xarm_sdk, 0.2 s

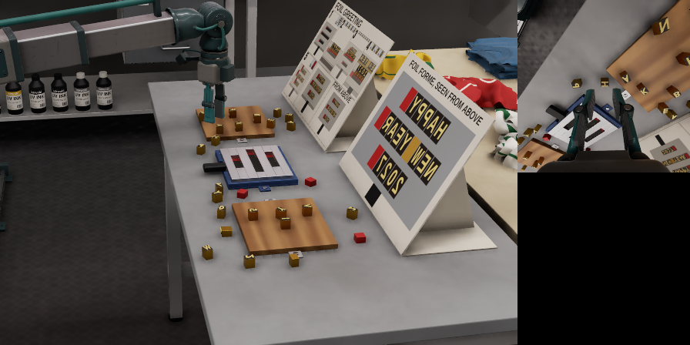R 793 152 80, 0 0 -100, 68 73 0, 30. Base. Camera 482 -1742 808, 20 89 -42, 98 -21 2
arm.set_servo_cartesian([793.4, 152.3, 79.5, -179.9, 0.0, 137.2])
arm.set_gripper_position(262)
base.move(0.0, 0.0, 0.0)

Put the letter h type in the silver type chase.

arm.set_servo_cartesian([792.4, 156.3, 61.5, -179.8, 0.0, 136.5])
base.move(0.0, 0.1, 0.0)
